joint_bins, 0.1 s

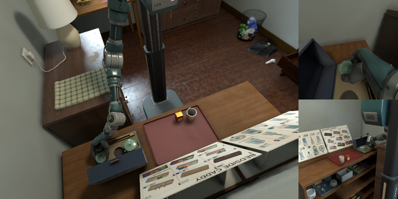R joints 12 25 -1 54 -35 -47 146, 527 -540 56, 66 -23 -72, -33 -94 0, 35, tips 16 13 124, 15 80 126, 7 44 69, -10 41 61, -22 40 55. Torso joints 900. Base. Camera 884 -289 902, -58 10 -81, 33 94 -11

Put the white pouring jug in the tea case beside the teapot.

124 130 129 136 132 126 123 106 128 128 128 128 128 128 128 128 128 128 128 128 128 128 128 128 128 128 128
